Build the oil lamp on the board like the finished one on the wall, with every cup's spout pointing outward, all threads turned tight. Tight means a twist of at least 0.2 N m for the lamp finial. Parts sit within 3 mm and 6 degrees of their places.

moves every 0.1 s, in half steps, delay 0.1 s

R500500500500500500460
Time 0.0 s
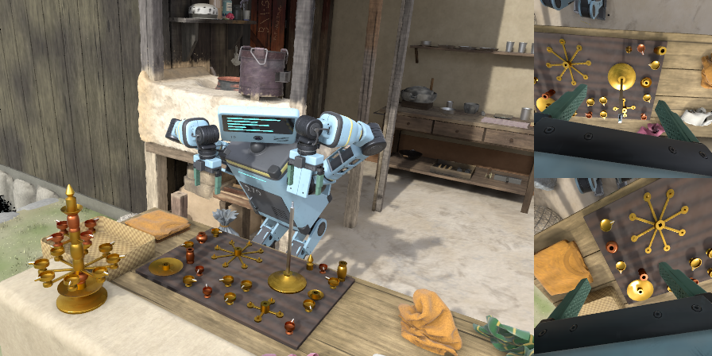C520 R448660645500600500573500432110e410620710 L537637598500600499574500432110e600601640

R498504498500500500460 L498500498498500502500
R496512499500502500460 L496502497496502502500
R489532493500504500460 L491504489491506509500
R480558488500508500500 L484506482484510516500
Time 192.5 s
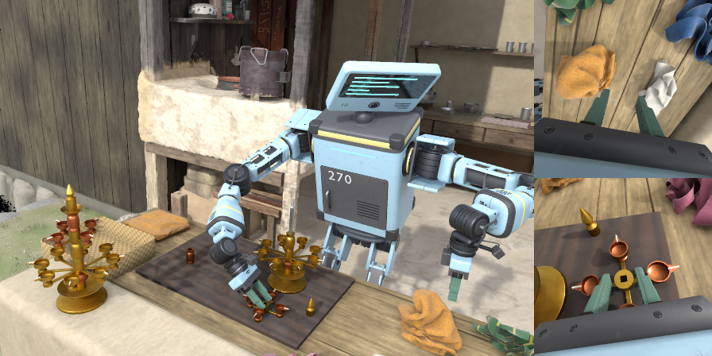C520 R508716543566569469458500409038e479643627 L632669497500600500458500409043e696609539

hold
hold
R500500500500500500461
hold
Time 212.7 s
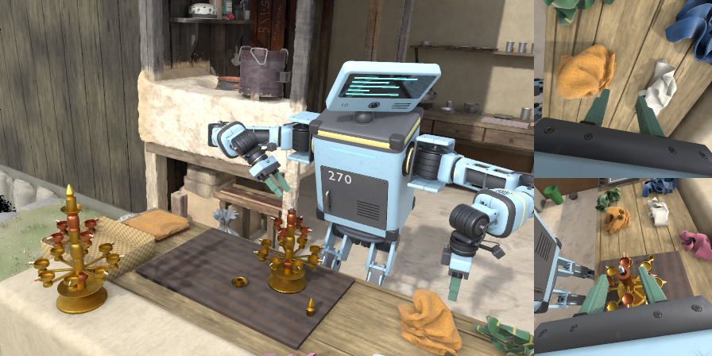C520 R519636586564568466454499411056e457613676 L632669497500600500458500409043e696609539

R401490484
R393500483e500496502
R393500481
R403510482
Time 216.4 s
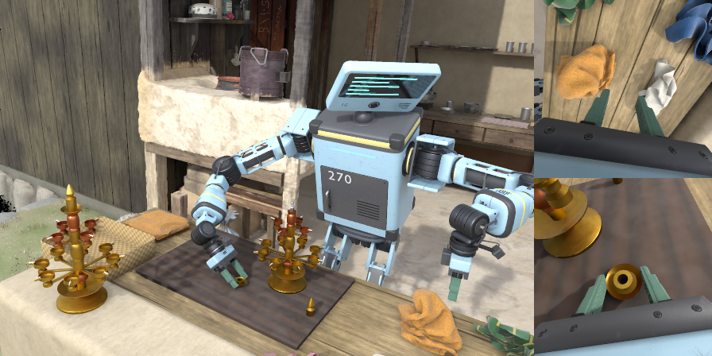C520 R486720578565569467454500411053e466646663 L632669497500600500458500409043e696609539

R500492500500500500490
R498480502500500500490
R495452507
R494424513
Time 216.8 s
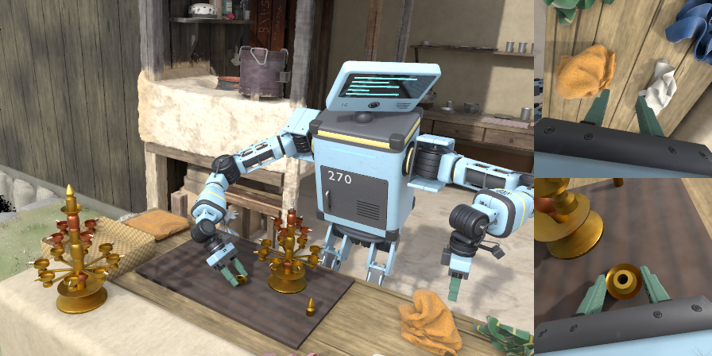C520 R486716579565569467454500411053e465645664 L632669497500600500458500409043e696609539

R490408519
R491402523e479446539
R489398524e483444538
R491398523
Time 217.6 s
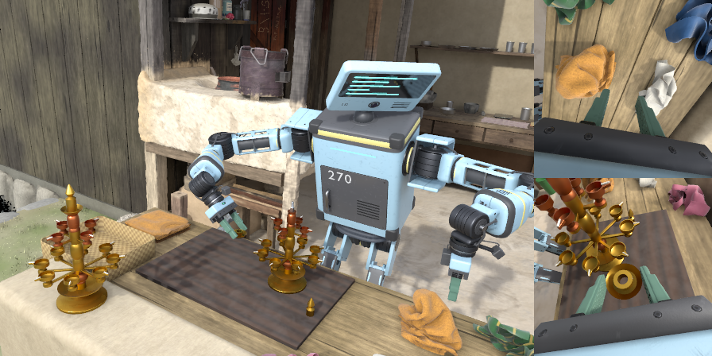C520 R485674588564569466454500411053e459626681 L632669497500600500458500409043e696609539

R554414513
R558414513
R560414513e497468510
R560416513
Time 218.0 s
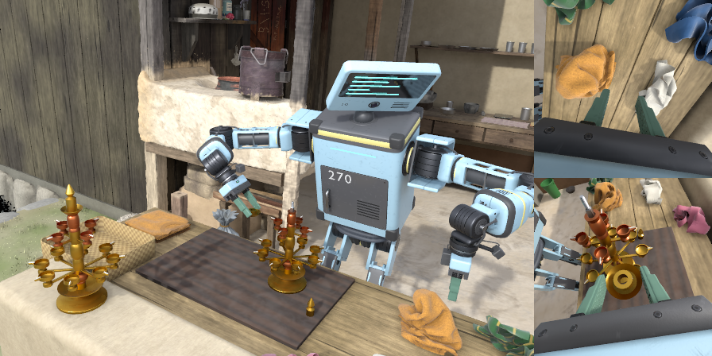C520 R497655591564569466454500411053e458620686 L632669497500600500458500409043e696609539

R562422509
R565430502
R575454487500500500500
R583476472
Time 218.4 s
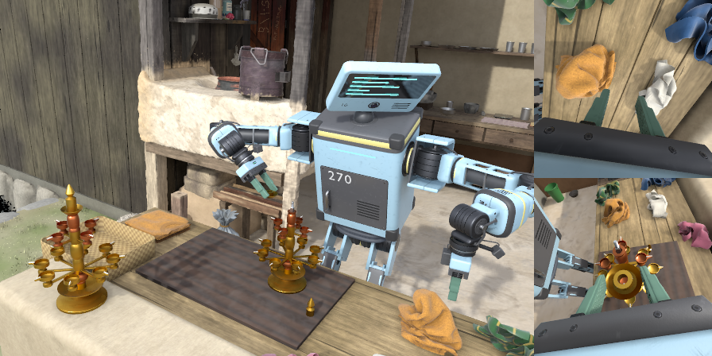C520 R511639592564569466453500411053e458614685 L632669497500600500458500409043e696609539

R580494464
R566504466
R542508479
R519508492
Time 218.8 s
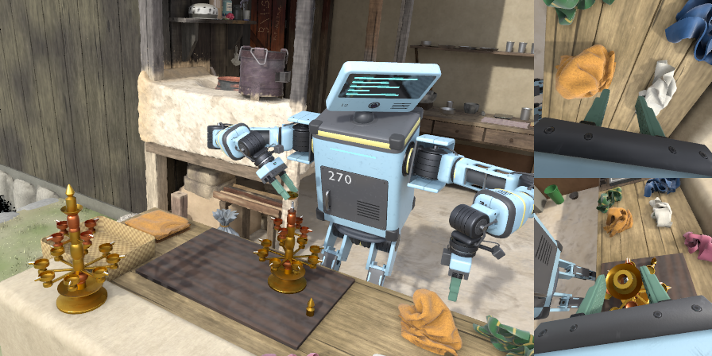C520 R527638584564569467454500411053e457614671 L632669497500600500458500409043e696609539

R506506497
hold
hold
hold
R500502500500502498500
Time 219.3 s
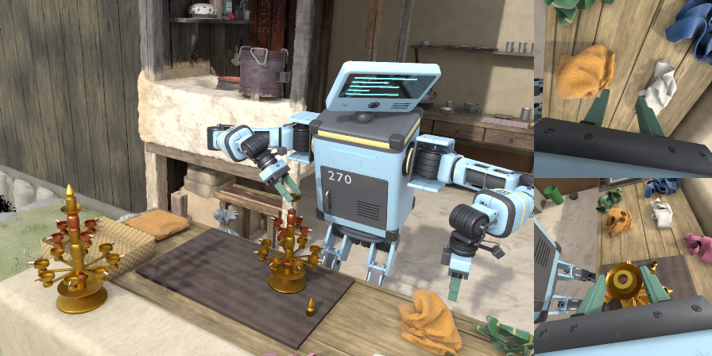C520 R529639584564569466454500411053e457614669 L632669497500600500458500409043e696609539

R500506500
R500508500
R500510500e500496502
R500510500
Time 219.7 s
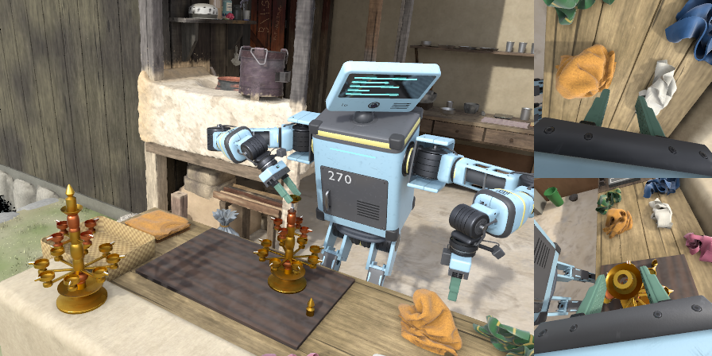C520 R529641584565568466453500412053e457615669 L632669497500600500458500409043e696609539

R500508500
R500510500
R500510500
R500510500
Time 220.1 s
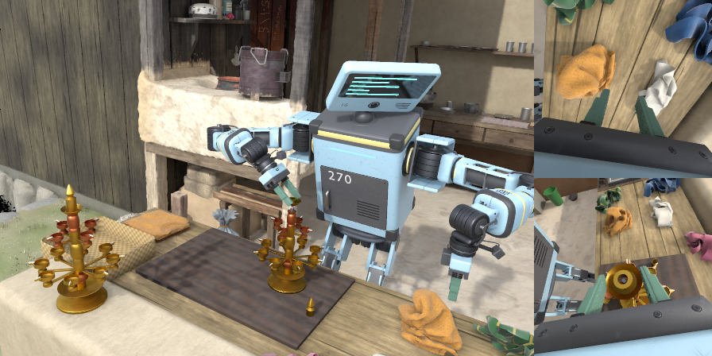C520 R529643584565568466453500412053e457615670 L632669497500600500458500409043e696609539

R500510500
R500510500
R500510500
R500510500
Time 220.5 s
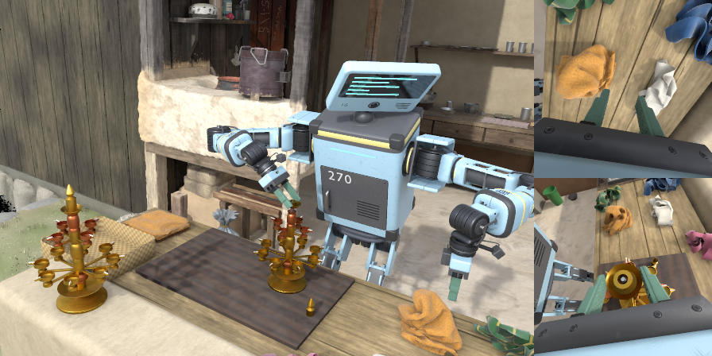C520 R529645584564568465453500412053e457616670 L632669497500600500458500409043e696609539

R500510500
R500510500
R500510500
R500510500
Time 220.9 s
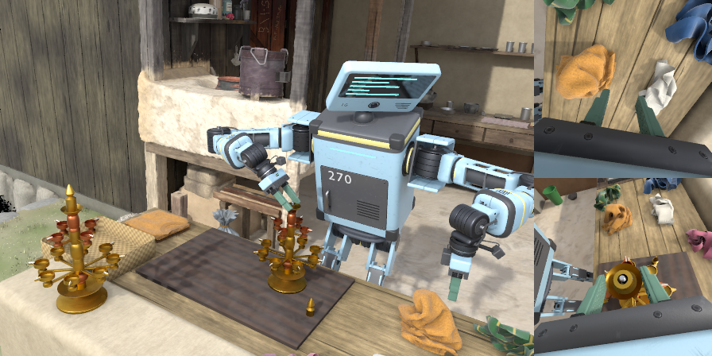C520 R529648583565568466453500412053e457617670 L632669497500600500458500409043e696609539

R500510500
R500508500
hold
hold
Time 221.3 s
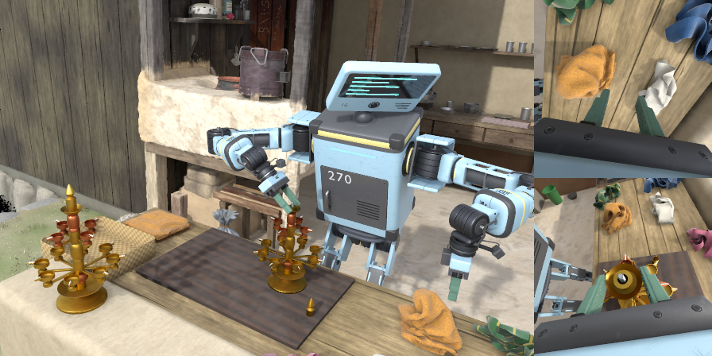C520 R529649583565568465453500412053e457618670 L632669497500600500458500409043e696609539

R500500500500500500514
hold
hold
hold
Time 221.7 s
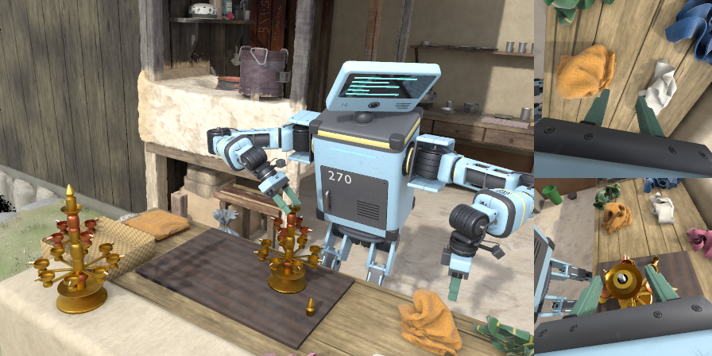C520 R529649583565568465453500412067e457618670 L632669497500600500458500409043e696609539

R500498500
R494494503 L492502503
R487486508 L481506508
R473468513 L458514519
R460454521 L435522532
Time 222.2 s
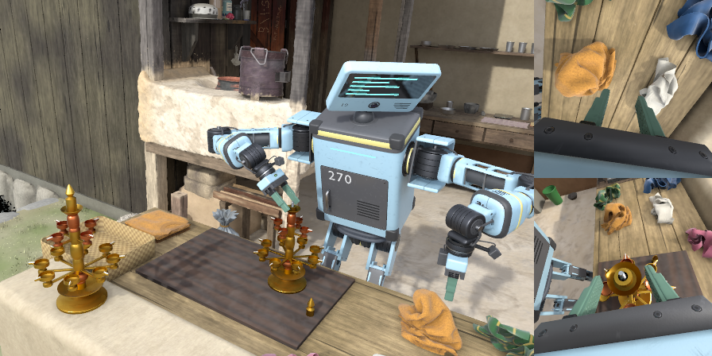C520 R527647585565568466453500412067e457617672 L629670498500600500458500409043e695609538

R448456533 L418528540500502500500
R439468542 L411530543
R430484551 L409532543500502500500e433504464
R422496558 L407532544e425502465
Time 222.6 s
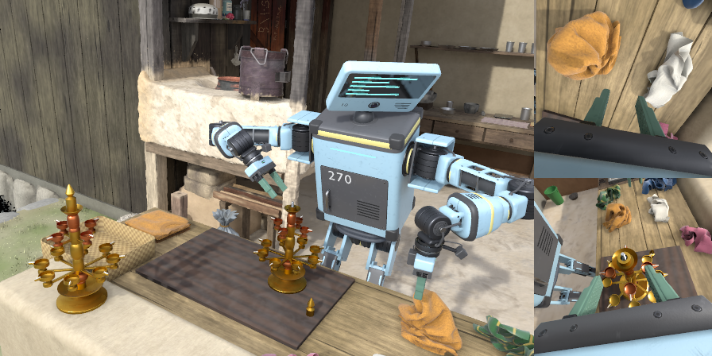C520 R515639593564568465453500412067e458614682 L611676507501600500457500410043e685611532

R419500562 L407530544
R417500563 L409530543500502502500
R419500560 L410532541
R419500560 L408530542500502500500
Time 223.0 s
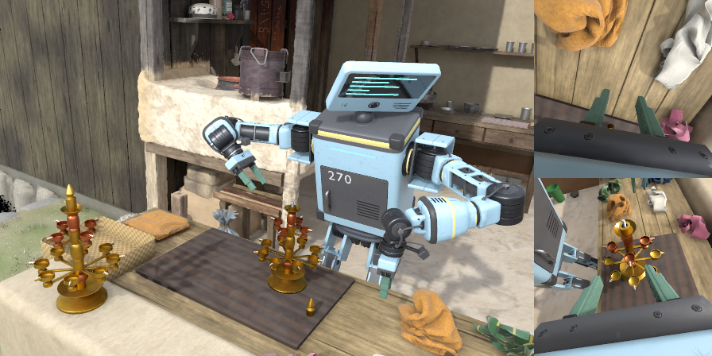C520 R497638607565568465453500412067e461613700 L591683517500600500456500410043e668613525

R419506560 L409530543e406514487
R421510558 L409532543e406514493
R422520558 L408530542500502502500e407518499
R424530558 L409532543e406522506
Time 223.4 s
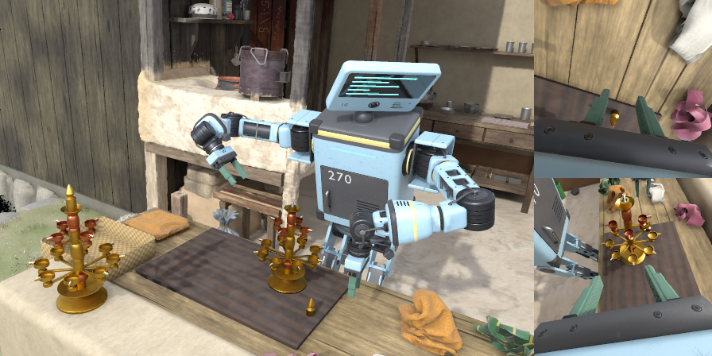C520 R479640620565568465453500412067e466611711 L570690527501600500455500410043e647617522

R430530553 L409530543
R437528546 L410530541498502500500
R458522531 L424534536
R480512515 L441536527
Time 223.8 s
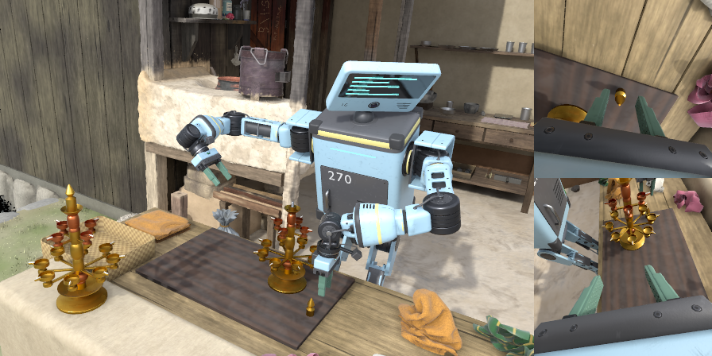C520 R465646632565568465453500412067e469610716 L551697536501600499454500411043e626622525

R495504505 L466530516
L487518506
R500500500 L496508500
hold
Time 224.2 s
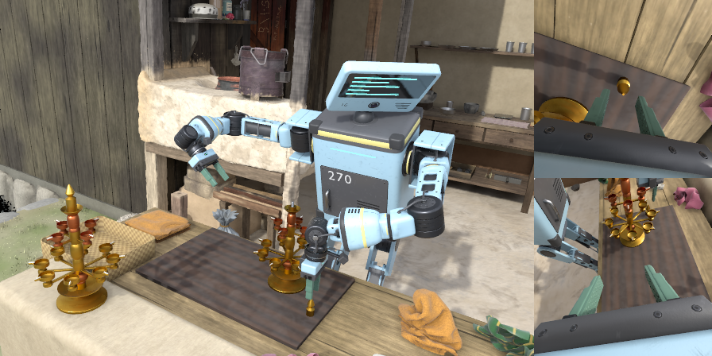C520 R463647633565568466453500412067e469610717 L544703539500600499454500411043e617627529

hold
hold
L502508500
L500518498
L500540498
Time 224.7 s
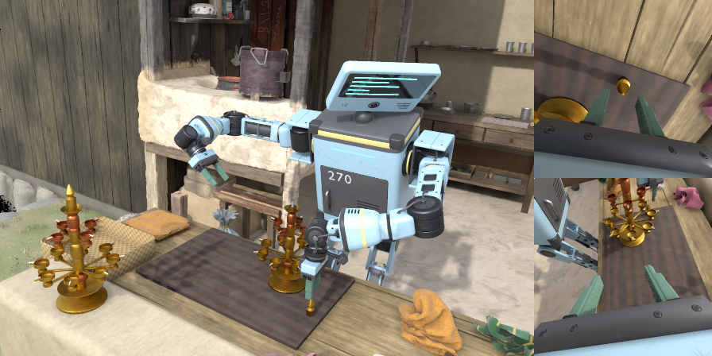C520 R463647633565568466453500412067e469610717 L544703539500600499454499411043e617627529

L500560498e491526509
L500568500e489530511
L500560500e492532513
L500540500e495522511
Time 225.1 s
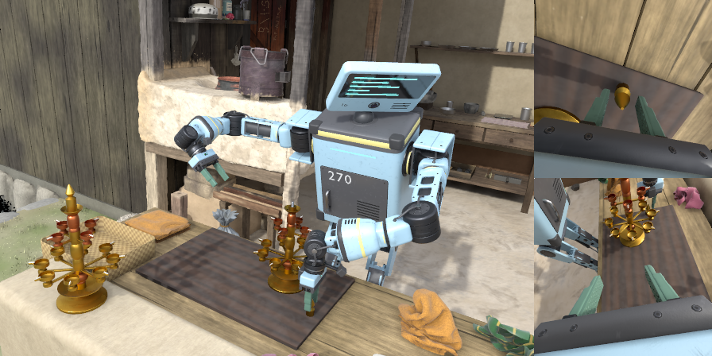C520 R463647633565568466453500412067e469610717 L544715539500600499454500411043e615633531

L500518500
R500500500 L500506500
hold
hold
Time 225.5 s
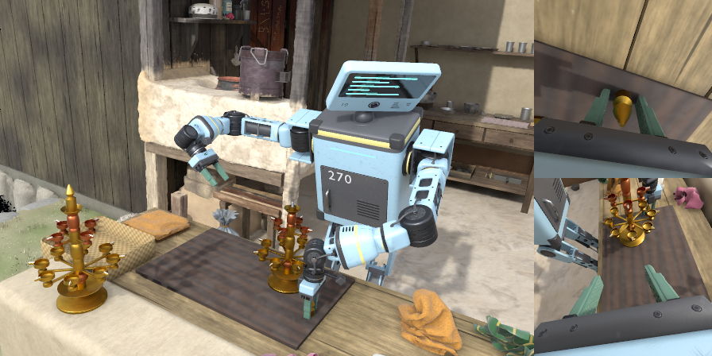C520 R463647633565568466453500412067e469610717 L544721539500600499454499411043e614636533

L500500500500500500460
L500500500500500500460
L500500500500500500463
hold
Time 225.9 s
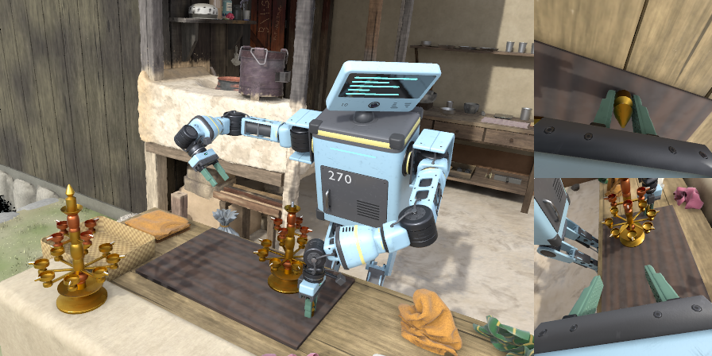C520 R463647633565568466453500412067e469610717 L544721539500600499454499411026e614636533

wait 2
L500496500
L500490498
L501476490500492502500
L502458484500482502500
L496440482500474500500
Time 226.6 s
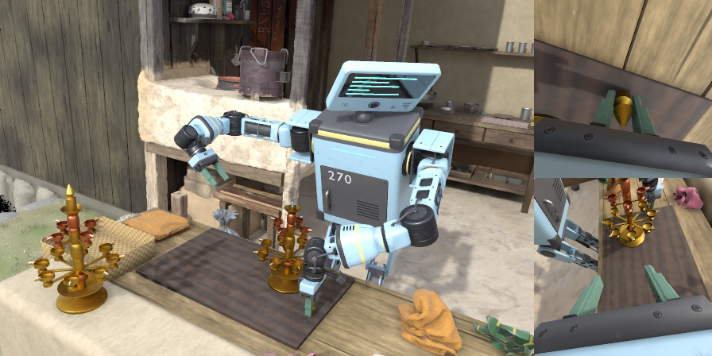C520 R463647633565568466453500412067e469610717 L544718538500600499456499410026e615635532

L488428485500468498500
L483422492502464498500e493458493
L481420494500462500500e491456493
L481418494500462500500e491460495
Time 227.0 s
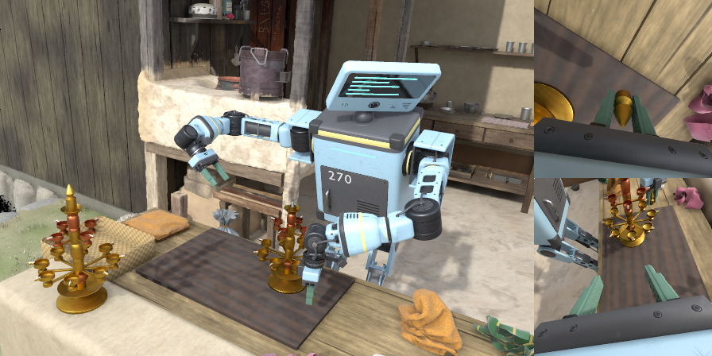C520 R463647633565568466453500412067e469610717 L542703535500600500478500402026e616628530

L481418494500462500500e490460499
L479418496500462500500e488460501
L478420501500464500500e486460502
L479426511500464500500e482464504
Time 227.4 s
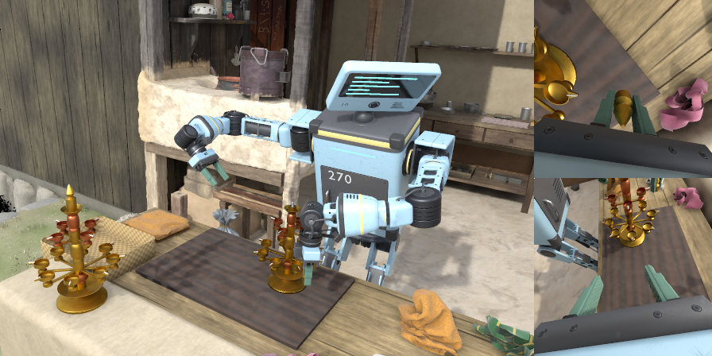C520 R463647633564568466453500412067e469610717 L538685534500600499508499400026e614618529

L477426523500462500500e481462506
L476428533500462500500
L477432541500464500500
L475430541500464500500
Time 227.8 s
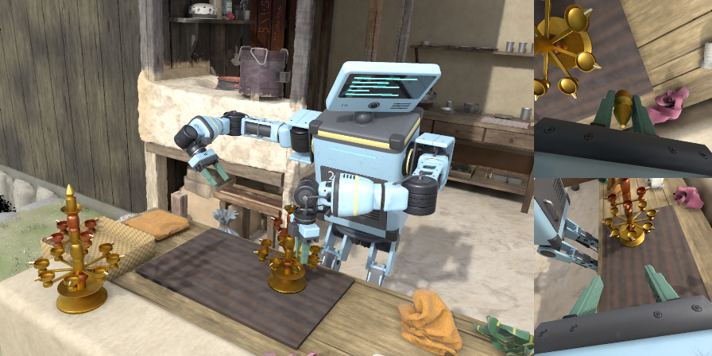C520 R463647633565568466453500412067e469610717 L533669539500600500536500407026e609611531

L475432543500462500500
L475432543500462500500
L475432543500462500500e471458524
L477434543500462500500e471456526
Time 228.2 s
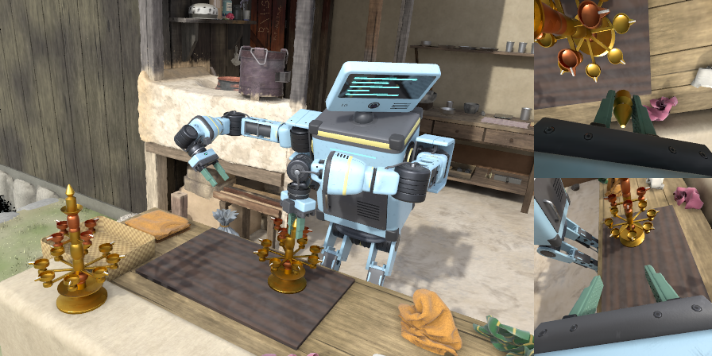C520 R463647633565568466453500412067e469610717 L527654548500600499561500420026e603603535

L477436543500462500500e473460527
L484448550500462500500
L495464561500464500500
L507482572500464500500
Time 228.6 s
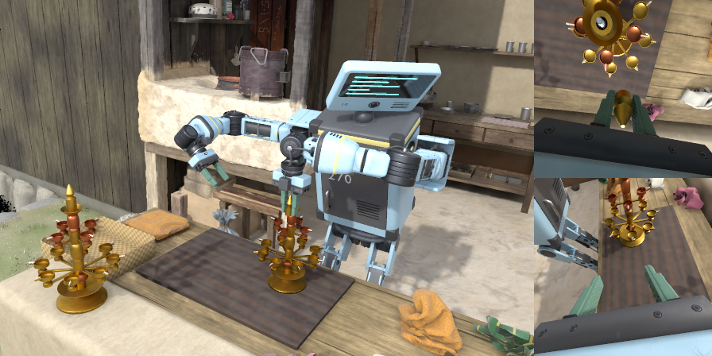C520 R463647633565568466453500412067e469610717 L523640559500600499581500442026e597594541

L514492579500462500500
L515500577500464500500e491486511
L515506569502468500500e493490509
L513508553502476500500e495494507
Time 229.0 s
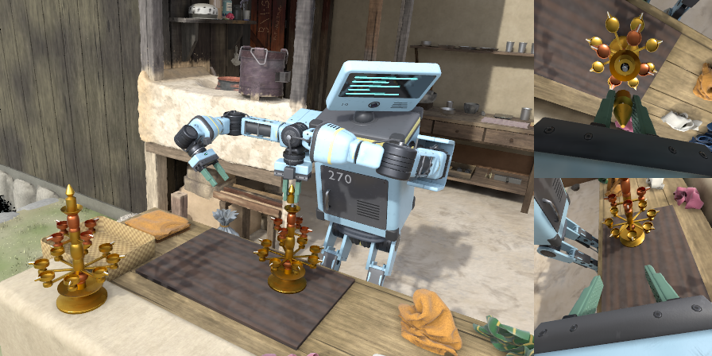C520 R463647633565568466453500412067e469610717 L525638575500600499594500466026e594591543

L506508530500486500500
L503506512500494500500
hold
hold
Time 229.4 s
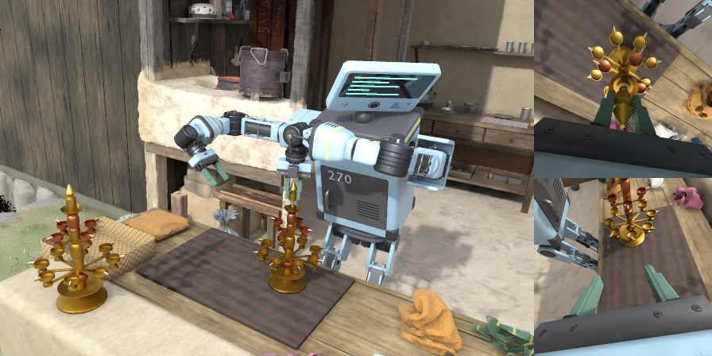C520 R463647633565568466453500412067e469610717 L527640583500600499598500478026e593590545

hold
hold
L500504500
L500508502502498500500
L500510502
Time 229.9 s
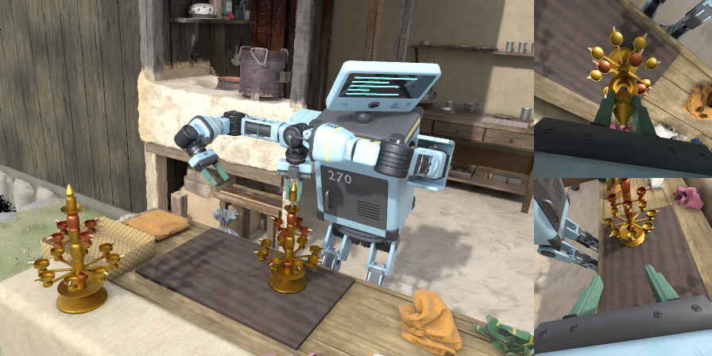C520 R463647633565568466453500412067e469610717 L527641583500600500598500478026e593591545

L500510500
L500510500
L500508500
L500508500
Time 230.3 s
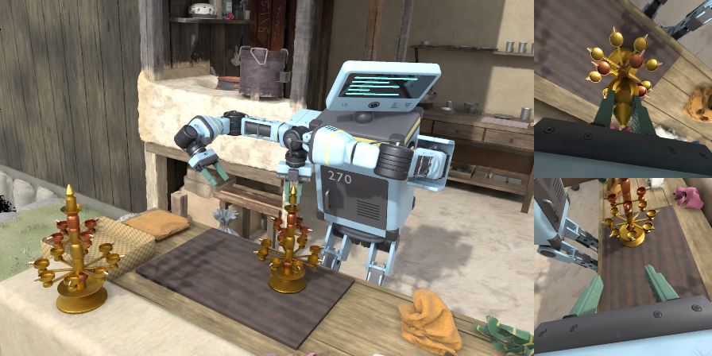C520 R463647633565568466453500412067e469610717 L527643583500600500598500479026e593592544

L500510500
L500510500
L500508500
L500498500
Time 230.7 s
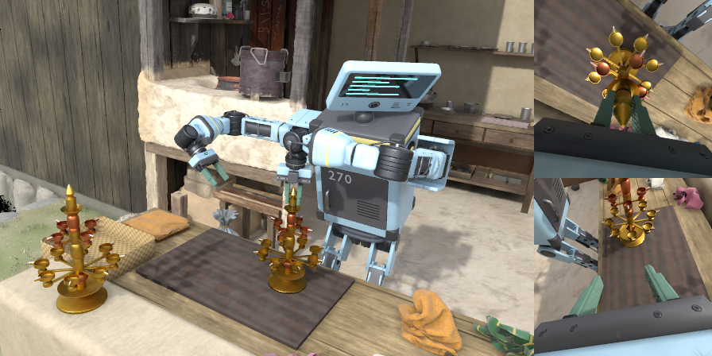C520 R463647633564568466453500412067e469610717 L527645583500600500598500479026e593593544

hold
hold
hold
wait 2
L498500500500532500500
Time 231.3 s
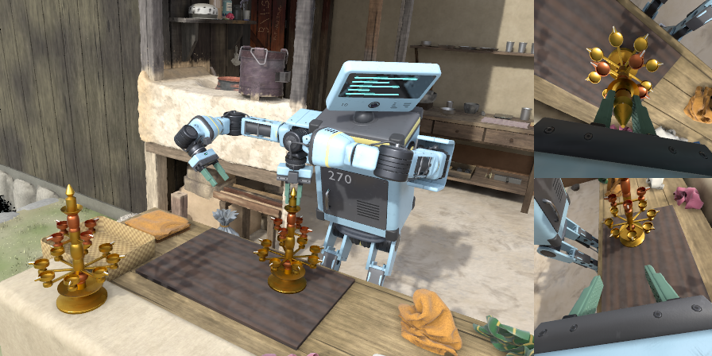C520 R463647633565568466453500412067e469610717 L527645583500600500598500479026e593593544

L498500500500564500500
L498498500500584500500
L498498500500594500500e498506500
L498498500500600500500
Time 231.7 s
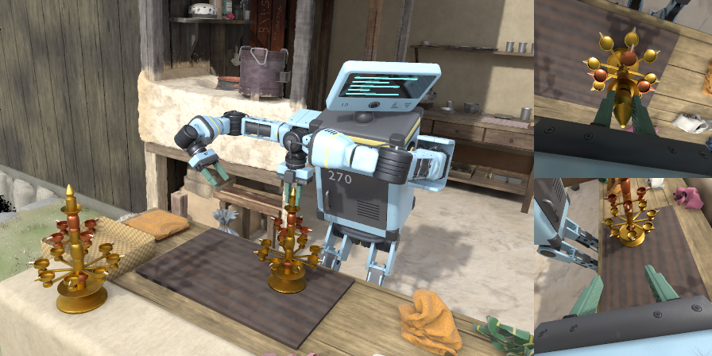C520 R463647633565568466453500412067e469610717 L527645583500600500581500442026e593595544

L498498500500602500500
L498498500500602500500
L498498500500602500500e498508500
L498498500500600500500
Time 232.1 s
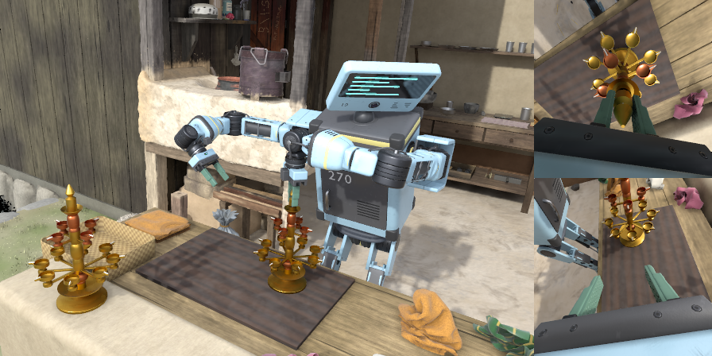C520 R463647633564568466453500412067e469610717 L527645583500600500518500402026e592598543

L498498500500600500500
L498498500500602500500e498508500
L498498500500602500500
L498498500500602500500
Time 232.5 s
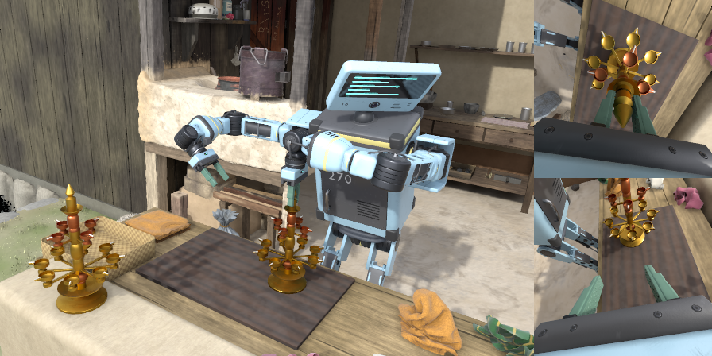C520 R463647633565568466453500412067e469610717 L527645583500600499445500417026e592600543

L498498500500602500500e498504500
L498498500500602500500
L498498500500600500500
L498498500500600500500e500506500
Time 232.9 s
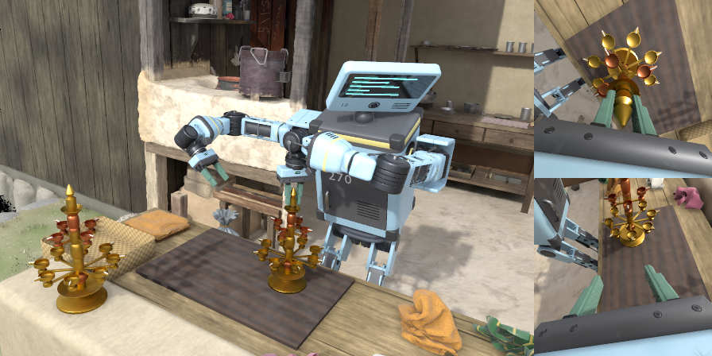C520 R463647633565568466453500412067e469610717 L527645583500600499402500479026e591602543

L498498500500602500500
L498498500500602500500
L498498500500600500500e500502500
L498498500500602500500
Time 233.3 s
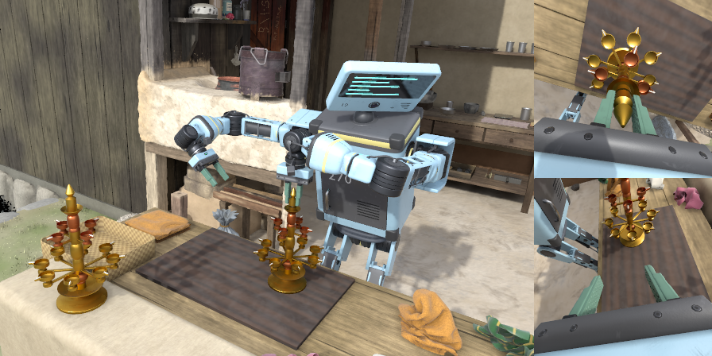C520 R463647633565568466453500412067e469610717 L527645583500600499415500553026e591604543

L498498500500602500500
L498498500500600500500
L498498500500598500500e500500500
L498498500500590500500
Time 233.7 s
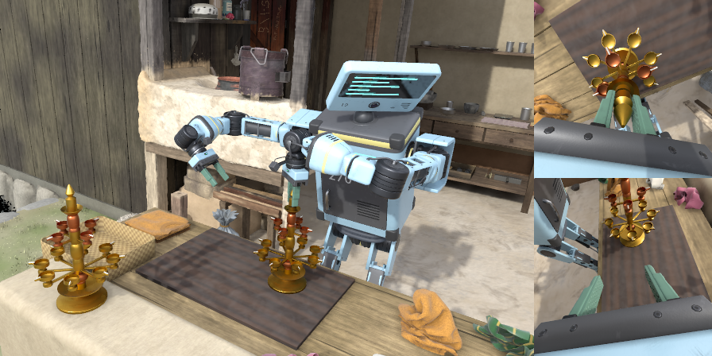C520 R463647633565568466453500412067e469610717 L527645583499600500476500597026e591605543

L498498500500574500500
L498498500500542500500
L498498500500514500500
hold
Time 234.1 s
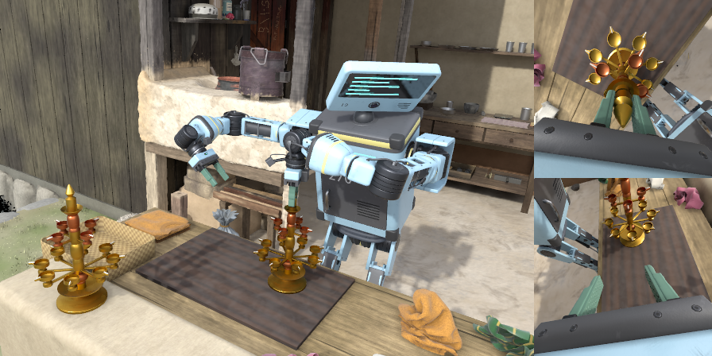C520 R463647633565568466453500412067e469610717 L527645583499600500528500596026e591605543

hold
L498498500500506500510
L498498500500504500500
L500500500500474500500
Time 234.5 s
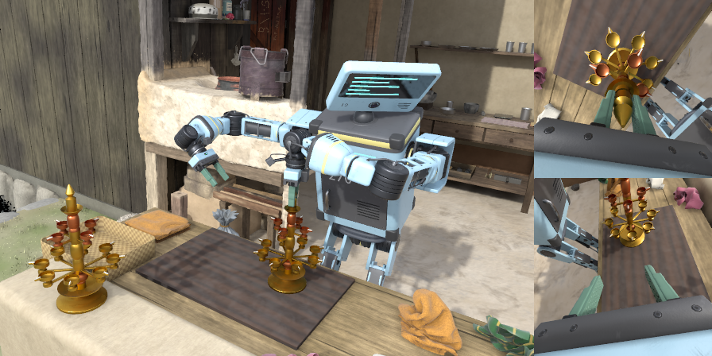C520 R463647633565568466453500412067e469610717 L527645583499600500531500595030e591606543

L500500500500438500500e500492500
L500500500500412500500
L500500500500398500500
L502502500500392498500
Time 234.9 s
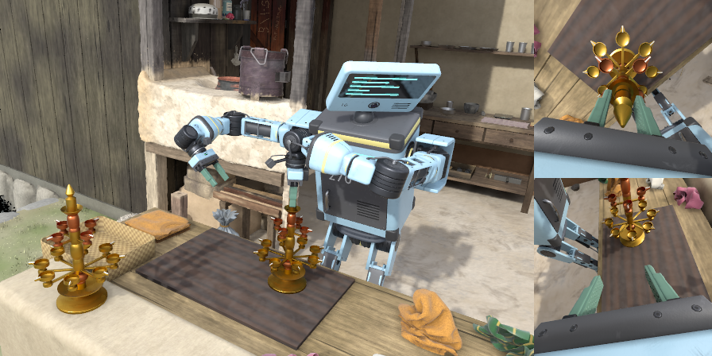C520 R463647633565568466453500412067e469610717 L527645583499600500491500600036e591604543

L502502500500392498500e500490502
L500500500500392500500
L500498500500392500500
L500500500500392500500
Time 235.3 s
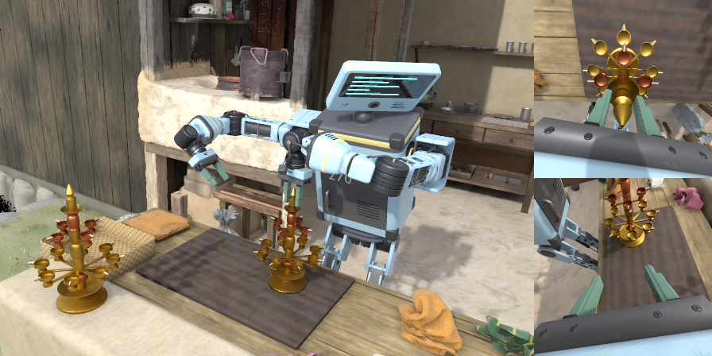C520 R463647633565568466453500412067e469610717 L527645583500600499421500562036e591603543

L500500500498392500500e502488500
L500500500500392500500
L500500500500392500500
L500500500500392500500
